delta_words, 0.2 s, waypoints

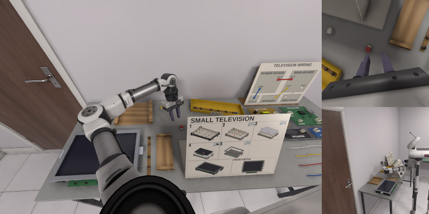R 86 534 438, 21 93 -29, -85 3 -53, 32. Base. Camera 625, 0 72 70, 100 0 0

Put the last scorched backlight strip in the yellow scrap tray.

R left 47 down 8 near 33 cw 10 tipleft 1 B500500500
